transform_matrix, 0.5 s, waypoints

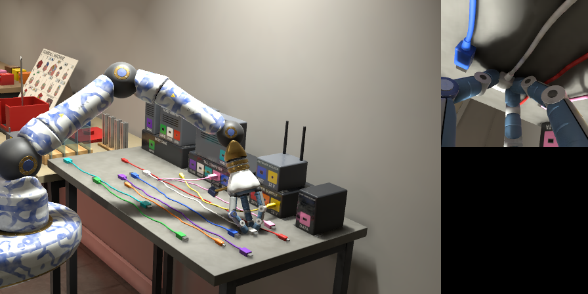R 560 -328 14, 0 -48 -88, 100 1 -1, 8, tips 0 -27 145, 3 1 145, -6 1 147. Base. Camera -424 -1420 653, 59 75 -28, 80 -60 6
matrix: -0.011 1.000 0.000 0.560 0.878 0.010 -0.479 -0.328 -0.479 -0.005 -0.878 0.014; gripper: 0.008; thumb: 0.000 -0.027 0.145; index: 0.003 0.001 0.145; middle: -0.006 0.001 0.147
base: 0.000 0.000 0.000

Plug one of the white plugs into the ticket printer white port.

matrix: -0.056 0.998 0.032 0.550 0.876 0.064 -0.478 -0.283 -0.479 0.001 -0.878 0.074; gripper: 0.035; thumb: 0.000 0.003 0.130; index: -0.031 -0.018 0.109; middle: 0.031 -0.018 0.109
